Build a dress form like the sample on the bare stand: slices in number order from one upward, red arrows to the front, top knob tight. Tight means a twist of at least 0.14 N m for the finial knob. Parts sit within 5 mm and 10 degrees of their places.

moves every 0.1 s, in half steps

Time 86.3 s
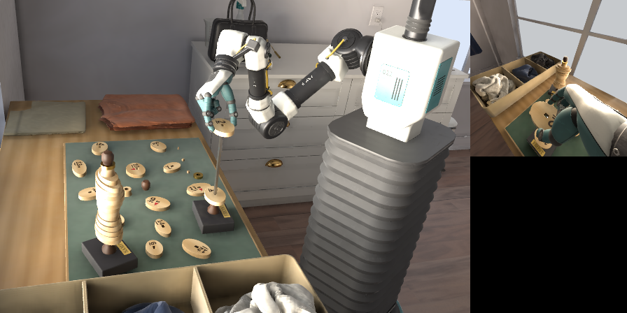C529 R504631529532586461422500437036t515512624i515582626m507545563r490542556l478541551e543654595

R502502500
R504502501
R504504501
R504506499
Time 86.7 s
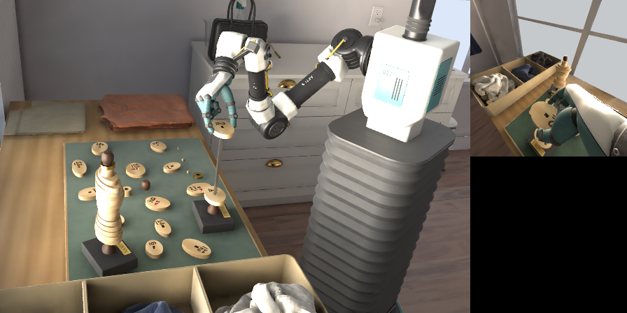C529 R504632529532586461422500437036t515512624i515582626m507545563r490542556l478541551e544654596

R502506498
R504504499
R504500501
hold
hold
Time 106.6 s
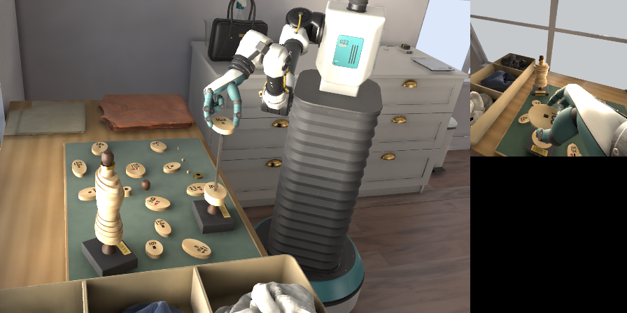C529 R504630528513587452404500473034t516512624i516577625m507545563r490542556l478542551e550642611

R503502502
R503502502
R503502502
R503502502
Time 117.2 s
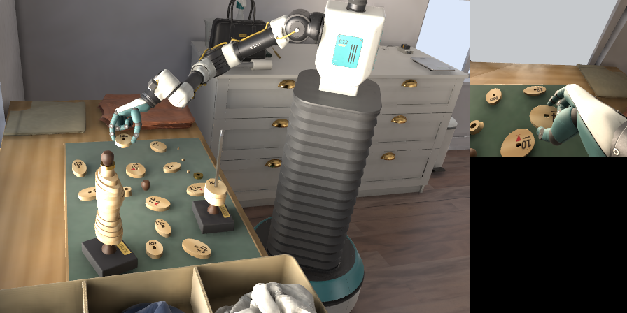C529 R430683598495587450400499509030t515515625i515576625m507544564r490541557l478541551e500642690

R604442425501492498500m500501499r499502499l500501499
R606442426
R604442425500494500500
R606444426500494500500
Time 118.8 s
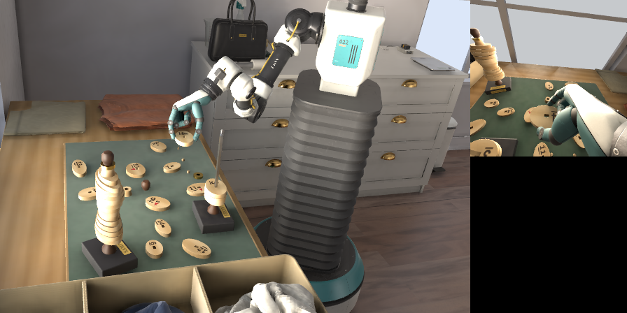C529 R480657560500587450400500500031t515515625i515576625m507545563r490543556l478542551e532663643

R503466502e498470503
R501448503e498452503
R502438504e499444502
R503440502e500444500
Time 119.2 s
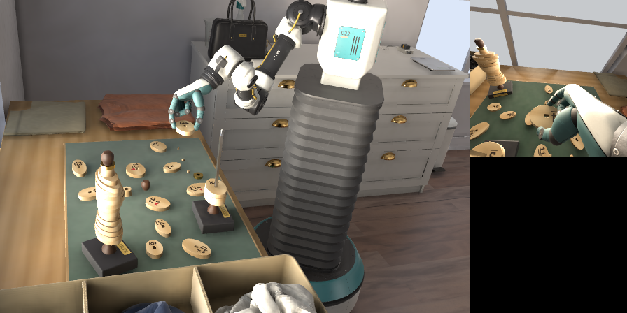C529 R480647560500587450400500500031t515515625i515576625m507545563r490543556l478542551e532656642

R503446499e501446503
R503456499e501450505
R502466501e503456511
Re502470513
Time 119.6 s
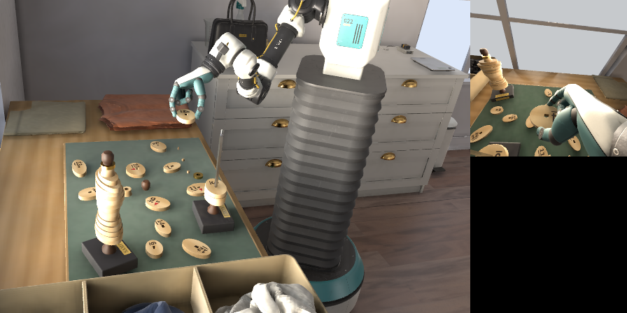C529 R479639560500587450400500500031t515515625i515576625m507545563r490543556l478542551e533646643

hold
hold
hold
hold
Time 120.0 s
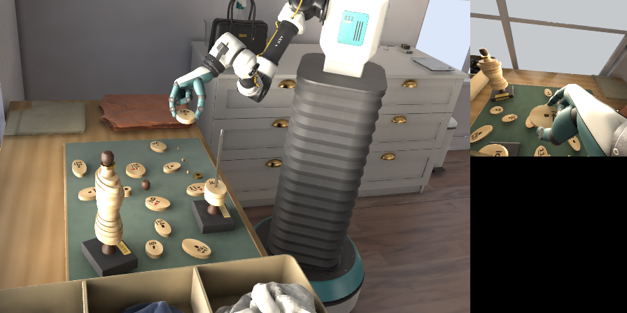C529 R479640560500587450400500500031t515515625i515576625m507545563r490543556l478542551e534644644

hold
R524484487500498500500
R548472468
R571462449500496500500
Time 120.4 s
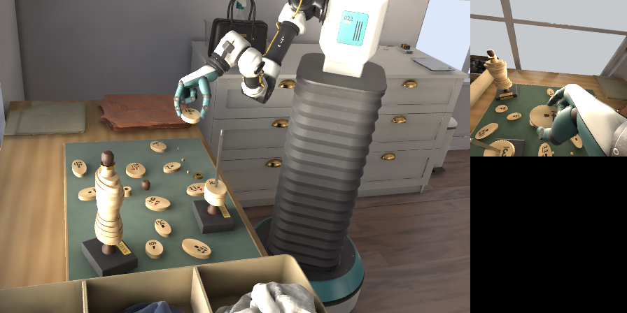C529 R485637556501587450400500499031t515515625i515576625m507545563r490543556l478542551e537643639

R579458443499494502500
R579458443499494502500
R573460449498494499500
R559470461
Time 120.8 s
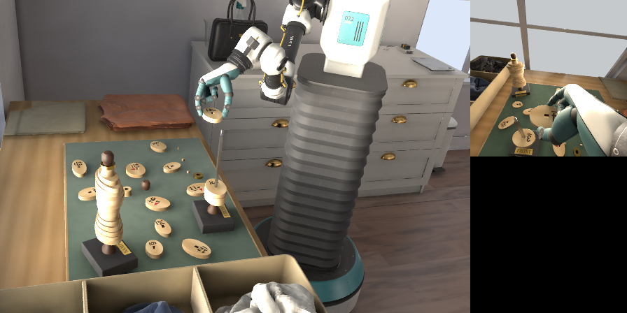C529 R499630544503586450400500495031t515515625i515576625m507545563r490543556l478542551e551639627

R544480470
R524490484
hold
R503494502
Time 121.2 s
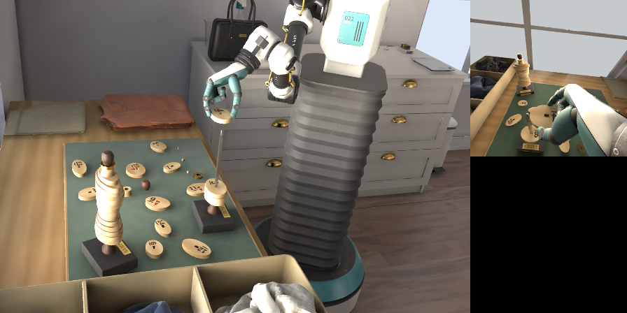C529 R503628541503586450400500495031t515515625i515576625m507545563r490543556l478542551e555636623

hold
R503496502
hold
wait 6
R504496482499498502500
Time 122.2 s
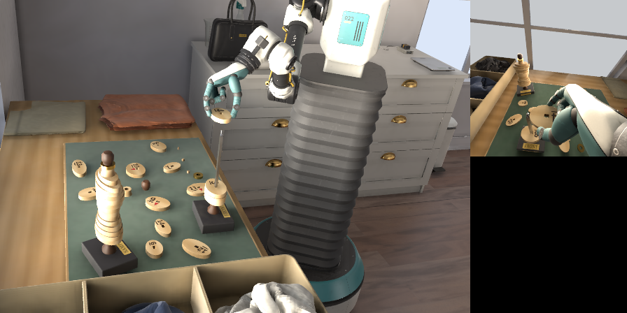C529 R503628541503586450400501495031t515515625i515576625m507545563r490543556l478542551e555637623

R508496460499496502500
R511496443500496500500t503527494
R512496446
R508498463
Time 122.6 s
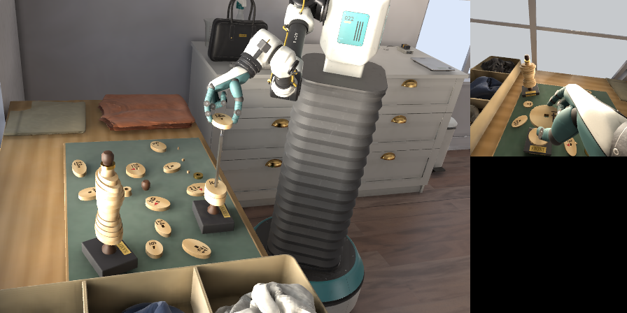C529 R504628531504586450400500493031t516515625i515576625m507545563r490543556l478542551e556631618

R506500483
R503500495
R503500499
R503500502
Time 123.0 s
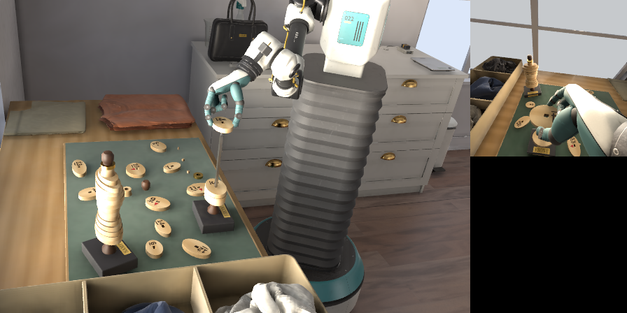C529 R504629528504586450400500493031t516515625i515576625m507545563r490543556l478542551e557630617

hold
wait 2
R502496501
R502498501
R502500501
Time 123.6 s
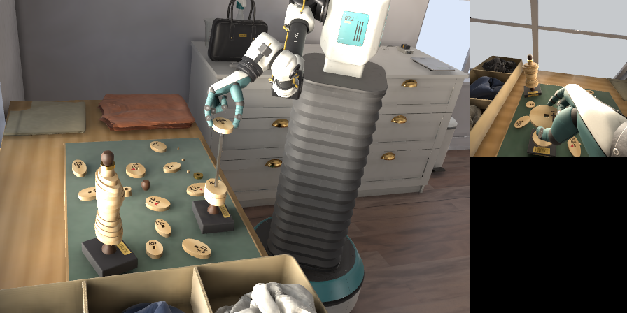C529 R504630528504586450400500493031t516515625i515576625m507545563r490543556l478542551e557630617

R502502501
R503502502
R502502504
R503502502
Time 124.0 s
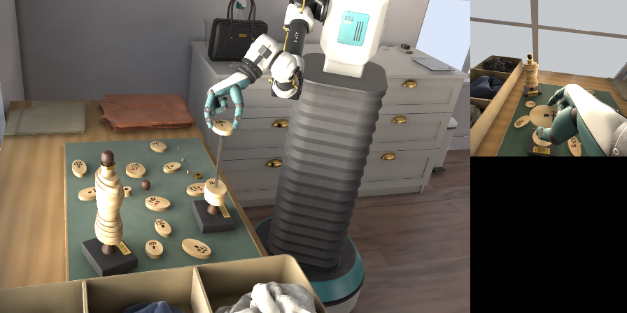C529 R504631528504586450400500493031t516515625i515576625m507545563r490543556l478542551e557631617

R502502501
R502504501
R503506502
R503506502
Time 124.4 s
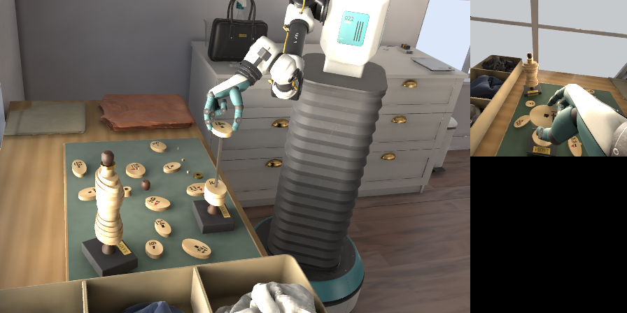C529 R504632528504586450400500493031t516515625i515576625m507545563r490543556l478542551e557631618

R503502502
hold
hold
Rt501527494i503474494
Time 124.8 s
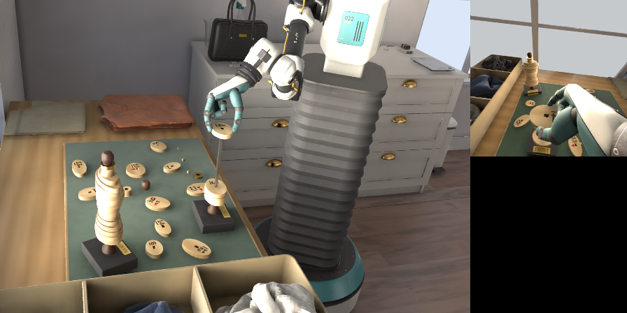C529 R504633528504586450400500493031t516515625i515576625m507545563r490543556l478542551e557632618

hold
hold
R502500504500498500500
R502502504500494500500
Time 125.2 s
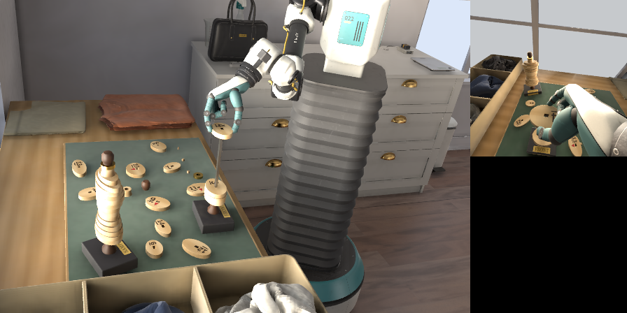C529 R504634529505586450400501492031t516515625i516577626m507545563r490543556l478542551e557632618

R502508504
R502510501
R502520501
R502528501
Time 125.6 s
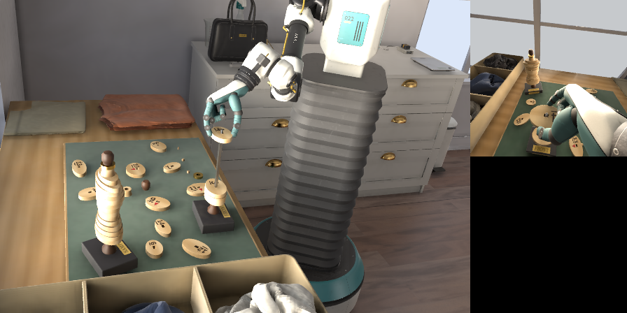C529 R504637528505586450401501490031t516515625i516577626m507545563r490543556l478542551e557633619

R502546504
R503560502
R503576502
R503584502
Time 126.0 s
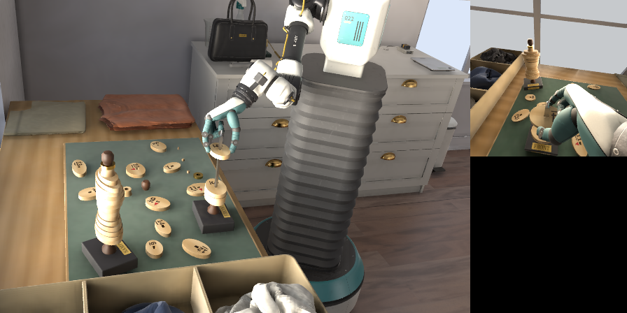C529 R504650529505586450401501490031t516515624i516577626m507545563r490543556l478542551e558638623

R503586502
R502584501
R502578501
R503566502
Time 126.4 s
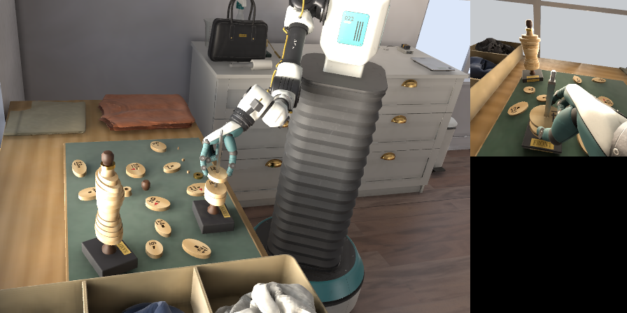C529 R504667528506586450401501490031t516516624i516577626m507545563r490543556l478542551e558642627

R503546502
R502530504
R502514501
R502506501
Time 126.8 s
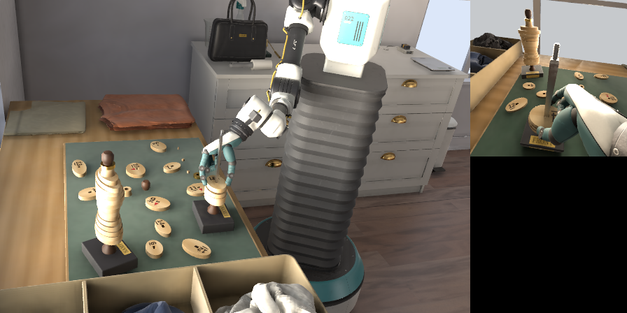C529 R504673529506586450401501490030t516516624i516577626m507545563r490543556l478542551e559643629

R502498501
hold
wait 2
Rt501520496i501479496
Rt500507499i500493499
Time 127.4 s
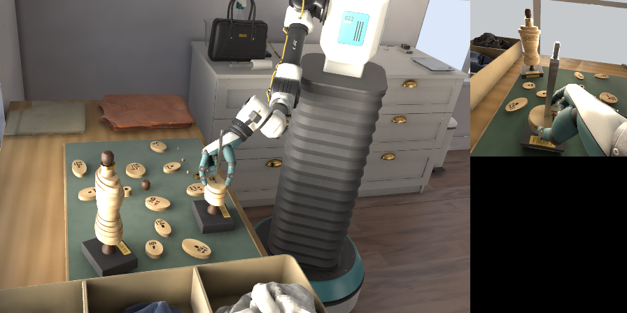C529 R504674529505586450401501490031t516516624i516577626m507545563r490543556l478542551e559643629

Rt500499500i500501500
Rt500497500i501503500
Rt500495500i501505500
R501494505t500484500i500517500m500499505r500498504l500498504
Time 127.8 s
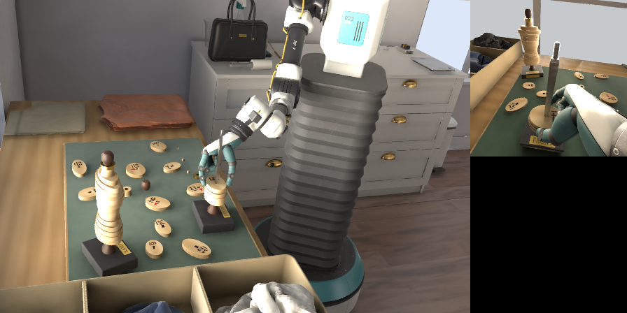C529 R504674529505586450401501490036t516512624i516580626m507545563r490543556l478542551e559643629

R496484526502492501500m500498507r500499504l500499503
R485474552502484501500t499490500i499510500m500499508r500498507l501498506
R465474577502470501500i499502499m500500506r500500504l501499502
R448482590502460501500m500500505r500500504l500500502
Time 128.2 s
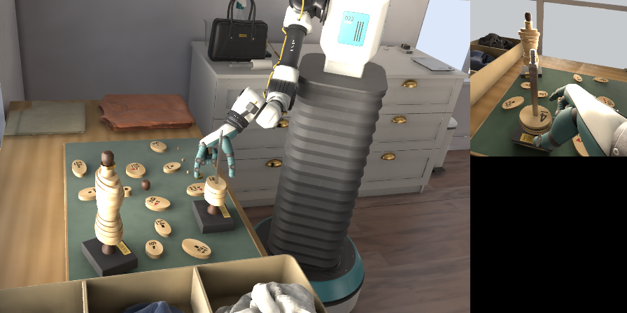C529 R501670537510587451402500480056t515498625i515595626m507544571r490541562l478540556e555648637

R434496593503454502500t500501500r500500502l500500502
R430508588503454502500r500500502
R430520581503458502500r500500502
R430524581502460501500l501500502
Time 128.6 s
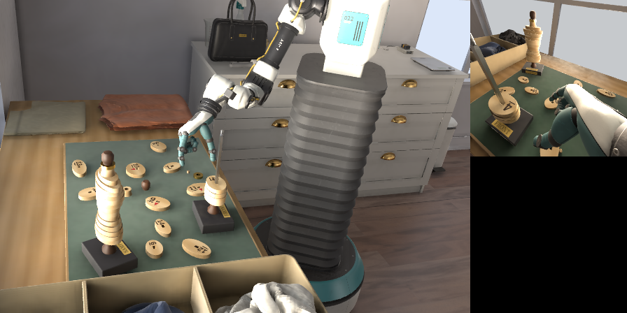C529 R489672555522588459412499452055t515499625i515595625m507543574r490541565l478540558e535651657

R429528581501462498500r500499501
R430528584501462498500r500499501
R431532582500466500500
R435532580500468500500
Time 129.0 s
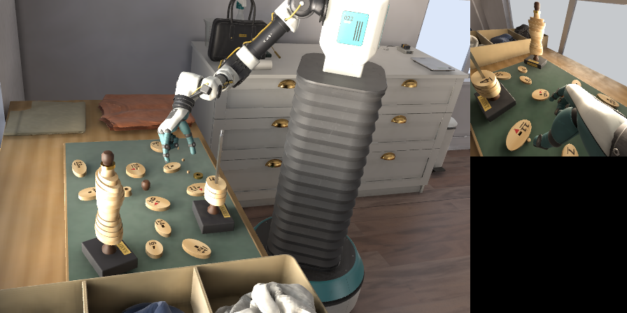C529 R477677570531589466426500433055t515499625i515595625m507543574r490540566l479540559e516642677

R439532580500472500500
R445526579498474499500
R451524580498476499500
R454520580499478497500
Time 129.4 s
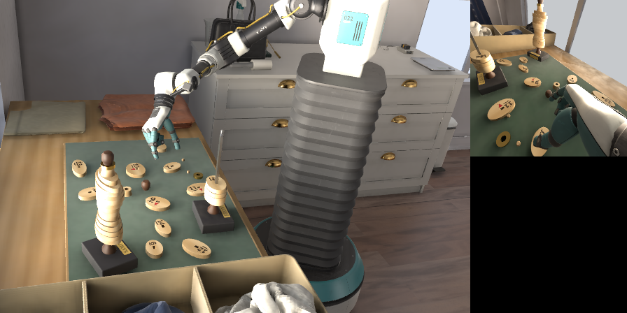C529 R464685588537588472441499419055t515499625i515595625m507543574r490540566l479540559e505630688

R459514583499480497500
R464510586499482497500
R467506592499482497500
R470504596499482497500
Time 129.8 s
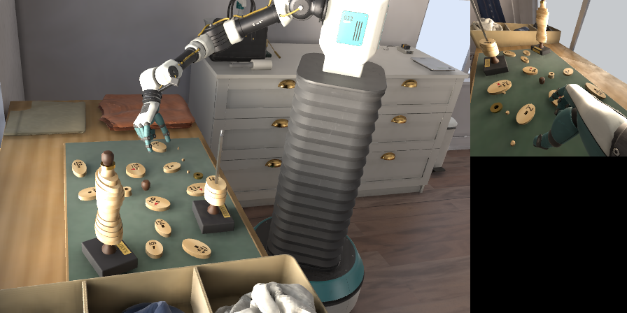C529 R457688605542588477452500412055t515499625i515595625m507543574r490540566l479540559e498619695

R469504601498484496500
R471506602498486496500
R476510586498490496500
R486514562499492497500
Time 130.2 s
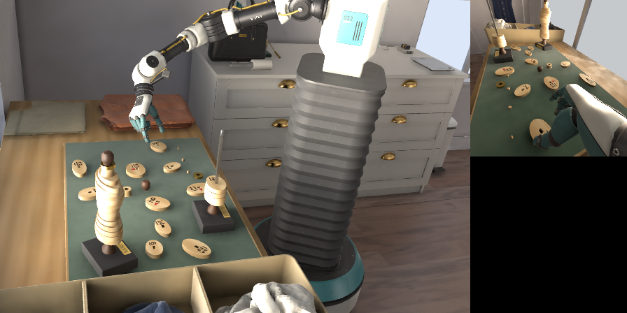C529 R451690625545587480460499408055t515499625i515595625m507543574r490540566l479540559e495611698

R497510531
hold
R503496499
hold
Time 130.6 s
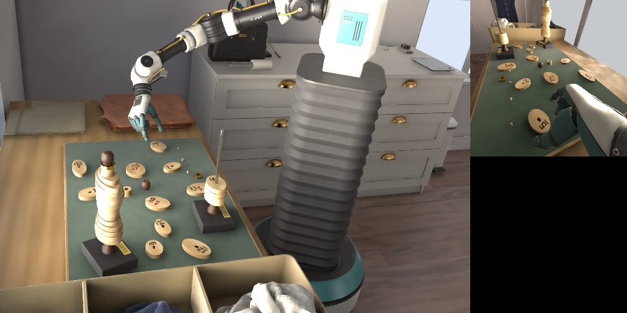C529 R450692629547586481462500408055t515499625i515595625m507543574r490540566l479540559e496612697

hold
hold
R514506497t500504500i500494501
R523518493
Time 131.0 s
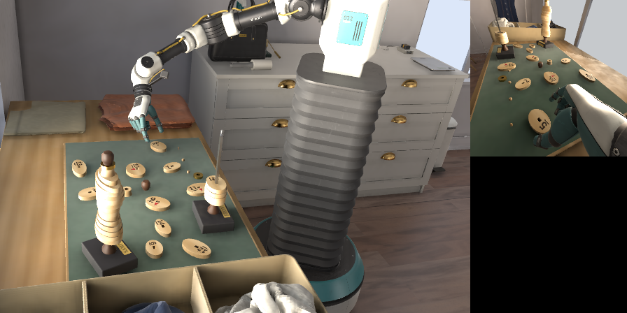C529 R451693628547586481462500408052t515501625i515592626m507543574r490540566l479540559e496613697

R526528492i500494500
R521530492t500503500
R513528494t500504500i500498500
R509522496i500496500
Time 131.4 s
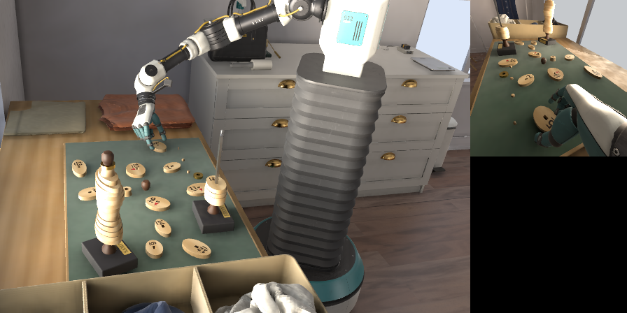C529 R454699627547586481462500408045t515505625i515587626m507543574r490540566l479540559e498618696

R503512499t500503500i500495500
R502506501t500503500
Rt500503500i500496500
Rt500503500i500495500
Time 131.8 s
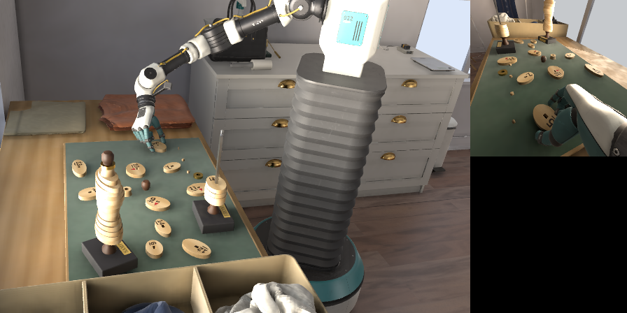C529 R454701627547586481462500408039t515508625i515582625m507543574r490540566l479540559e499621694

Rt500503500i500495500
Rt500503500i500495500
Rt500504500i500495500
Ri500495500
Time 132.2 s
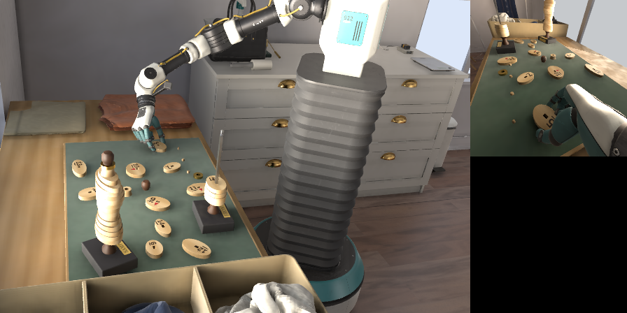C529 R454701627547586481462500408033t515512625i515576626m507543574r490540566l479540559e499621694

Rt500504500i500495500
Rt500499500i500499500
Rt500509499i501491498m500500499r500500499l500500499
R504496500t501519497i502481495m500500497r500500497l500500497
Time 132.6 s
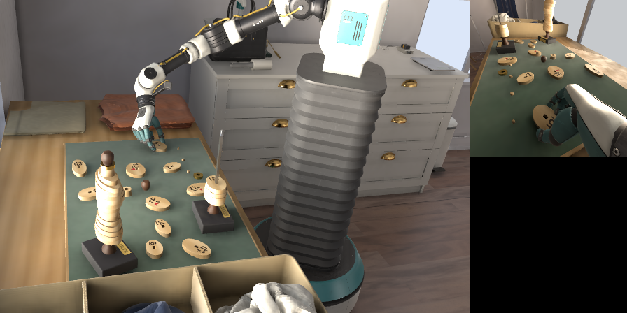C529 R454701627547586481462500408032t515512625i515574625m507543574r490540566l479540559e499620694

Rt502527495i503475493
Rm500500497r500500497
Rt502527494i504474493m500500497r500500497l501501498
Rm500500497l501501498
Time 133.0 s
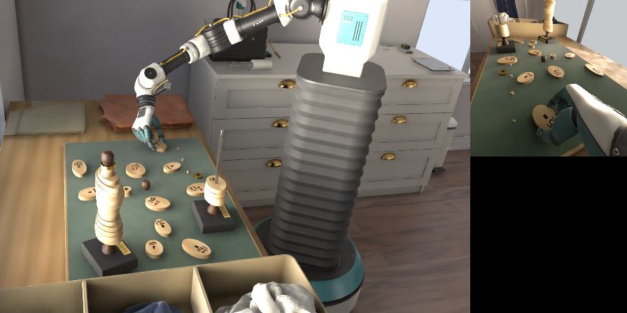C529 R454701627547586481462500408028t515515624i516572625m507544570r490540562l479540556e499620694

Rm500500497r500500497l501501498
Rm500500497r500500497l500500498
hold
R504486498m500500497r500501497l500500498
R505468496
